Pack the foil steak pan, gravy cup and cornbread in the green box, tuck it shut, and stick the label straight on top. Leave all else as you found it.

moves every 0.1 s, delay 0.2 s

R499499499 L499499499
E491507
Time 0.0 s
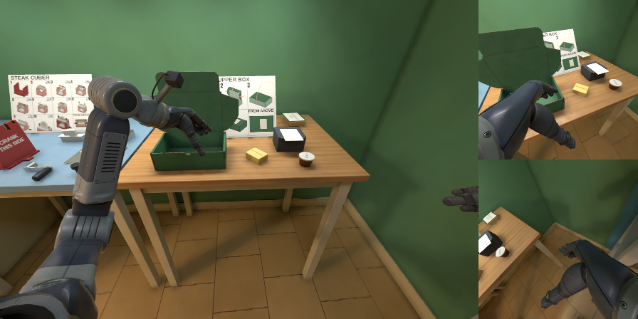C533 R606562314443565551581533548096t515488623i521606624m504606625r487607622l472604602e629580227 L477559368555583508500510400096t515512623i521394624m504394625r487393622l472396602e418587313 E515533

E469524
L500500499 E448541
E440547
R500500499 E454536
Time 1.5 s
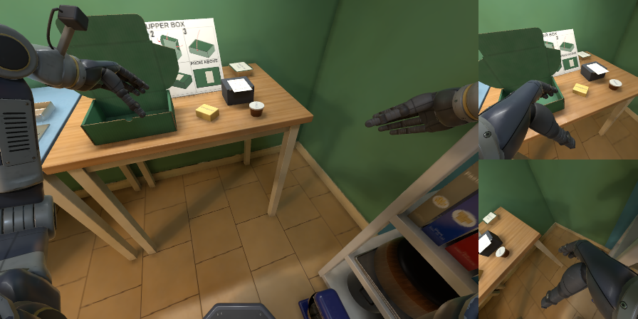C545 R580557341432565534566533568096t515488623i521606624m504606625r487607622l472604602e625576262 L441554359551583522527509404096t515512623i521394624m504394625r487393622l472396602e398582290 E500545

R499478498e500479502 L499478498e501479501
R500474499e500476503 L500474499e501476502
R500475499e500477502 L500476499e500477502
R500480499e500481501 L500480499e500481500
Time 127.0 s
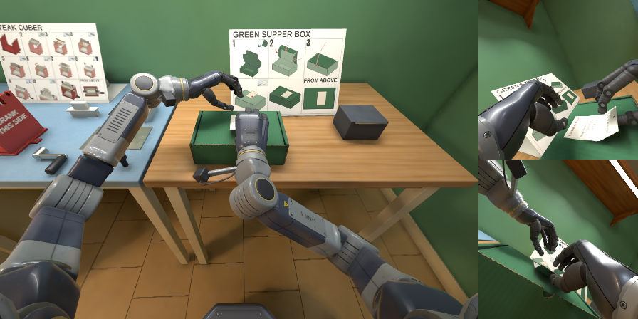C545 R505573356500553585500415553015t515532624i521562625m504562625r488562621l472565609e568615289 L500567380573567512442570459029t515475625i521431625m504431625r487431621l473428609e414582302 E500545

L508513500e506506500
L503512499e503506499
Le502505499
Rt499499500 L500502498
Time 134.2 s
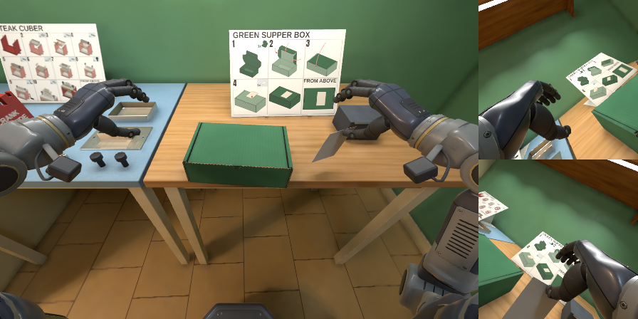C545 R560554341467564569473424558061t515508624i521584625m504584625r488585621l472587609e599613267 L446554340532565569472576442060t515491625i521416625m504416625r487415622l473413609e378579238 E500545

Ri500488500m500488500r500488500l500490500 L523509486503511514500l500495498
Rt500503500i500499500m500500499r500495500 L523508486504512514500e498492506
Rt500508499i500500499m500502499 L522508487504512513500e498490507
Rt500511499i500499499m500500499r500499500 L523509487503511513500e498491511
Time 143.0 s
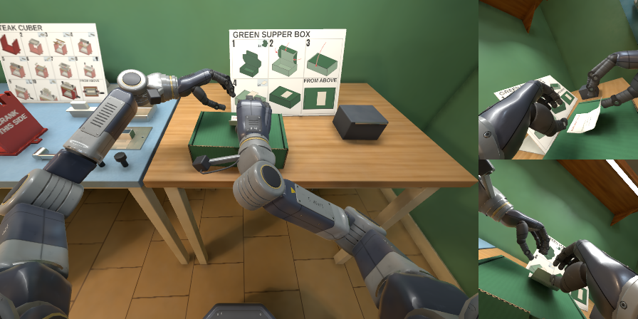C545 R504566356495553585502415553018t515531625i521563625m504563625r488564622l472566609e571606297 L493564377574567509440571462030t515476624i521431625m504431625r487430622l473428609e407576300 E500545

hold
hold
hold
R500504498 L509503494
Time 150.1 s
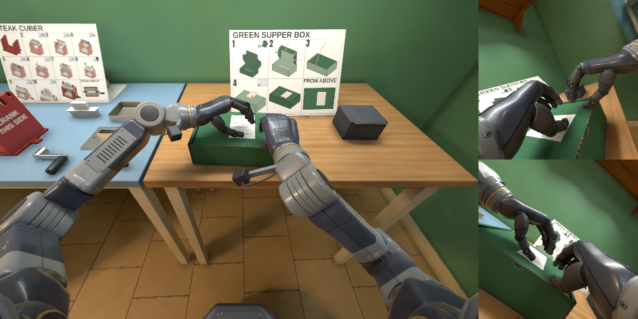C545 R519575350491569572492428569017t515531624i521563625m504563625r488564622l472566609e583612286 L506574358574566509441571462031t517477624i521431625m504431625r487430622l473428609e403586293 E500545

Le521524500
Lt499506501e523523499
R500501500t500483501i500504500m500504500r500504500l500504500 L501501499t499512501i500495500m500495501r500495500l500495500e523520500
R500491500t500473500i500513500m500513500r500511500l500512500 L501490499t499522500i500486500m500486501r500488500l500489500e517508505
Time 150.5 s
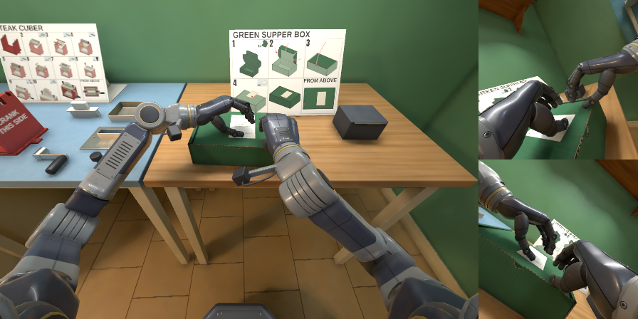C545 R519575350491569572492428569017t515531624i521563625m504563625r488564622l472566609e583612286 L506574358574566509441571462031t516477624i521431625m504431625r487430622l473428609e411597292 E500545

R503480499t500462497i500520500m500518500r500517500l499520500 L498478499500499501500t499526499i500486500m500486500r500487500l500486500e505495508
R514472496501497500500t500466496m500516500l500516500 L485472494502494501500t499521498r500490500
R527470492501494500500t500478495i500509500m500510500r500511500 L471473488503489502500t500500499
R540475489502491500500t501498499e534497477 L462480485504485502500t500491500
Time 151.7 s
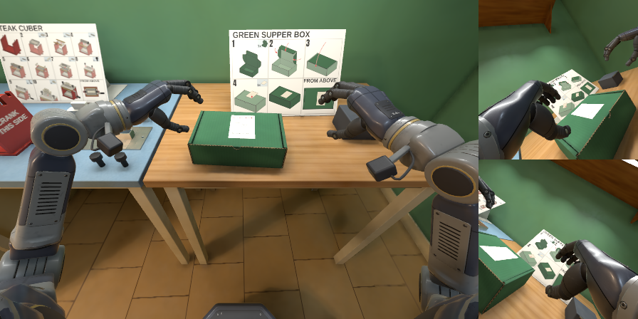C545 R555555342471565570475424560060t515509625i521584626m504584626r488585622l472587609e605609264 L470558347555567549458573446060t515491625i521416625m504416625r487416622l473413609e398603273 E500545

R502499499500499500500 L461494487504485502500e495505477
R499500499 L470495490503488502500e496506482
L480497493502492502500e498503489
L490498496501496501500e499501494
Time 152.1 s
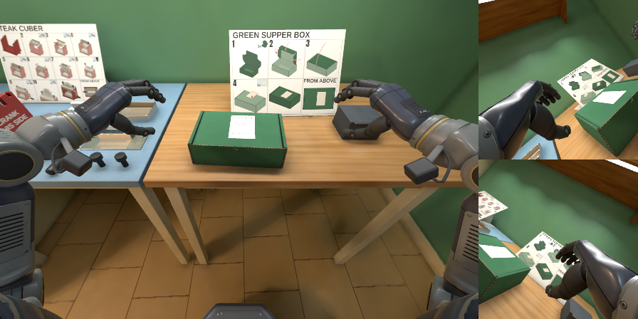C545 R561554341468564570473423558060t515509625i521584626m504584626r488585622l472587609e607610261 L451555342538565565470576442060t515491625i521416625m504416625r487416622l473413609e395606261 E500545

hold
hold
hold
hold
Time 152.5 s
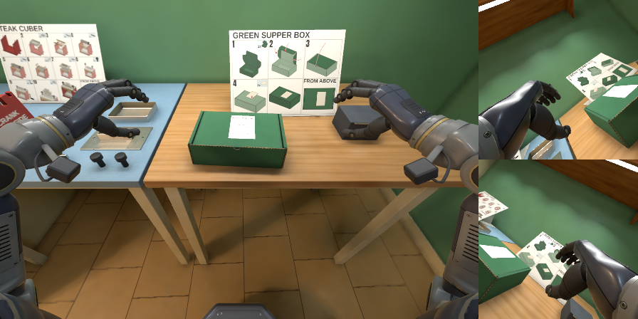C545 R561554340467564569473423558060t515509625i521584626m504584626r488585622l472587609e606610261 L445554340532564569473577442060t515491625i521416625m504416625r487416622l473413609e395607258 E500545

L500500499
hold
hold
hold
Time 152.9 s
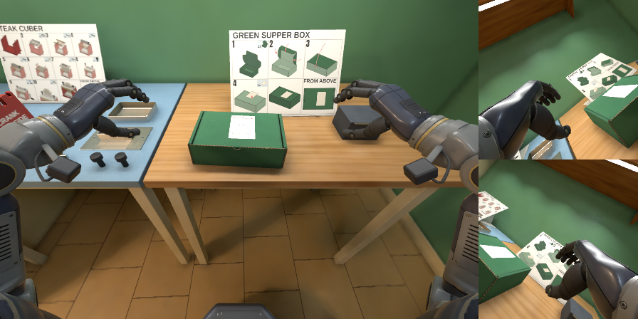C545 R561554340467564569473423558060t515509625i521584626m504584626r488585622l472587609e606610261 L445554340532564569473577442060t515491625i521416625m504416625r487416622l473413609e395607258 E500545

hold
hold
hold
hold
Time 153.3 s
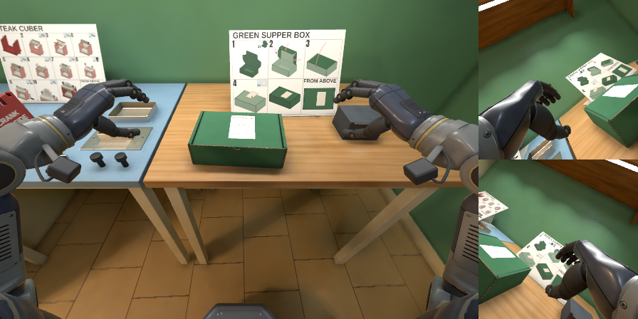C545 R560554340467564569473423558060t515509625i521584626m504584626r488585622l472587609e606610261 L445554340532564569473577442060t515491625i521416625m504416625r487416622l473413609e395607258 E500545

done
